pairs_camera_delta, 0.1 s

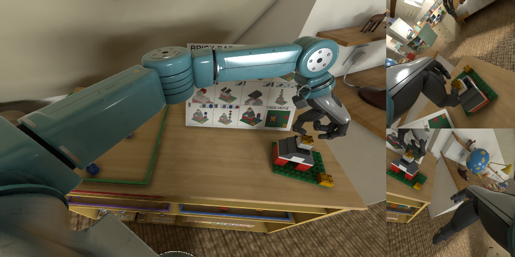R 455 183 182, 0 66 76, 53 -64 56, 96, tips 15 -12 123, 21 106 124, 4 106 125. L 325 20 410, 0 66 75, -95 -24 21, 17, tips 18 -24 109, 17 -70 111, 6 -43 77. Base. Head 32 49. Camera 456, 0 -66 -76

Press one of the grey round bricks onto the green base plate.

R: position x=+0 y=+0 z=+0 | L: position x=+0 y=+0 z=+0 grip=+49 thumb thumb_x=+0 thumb_y=+28 thumb_z=+16 index index_x=+5 index_y=-31 index_z=+14 middle middle_x=-1 middle_y=-38 middle_z=+45
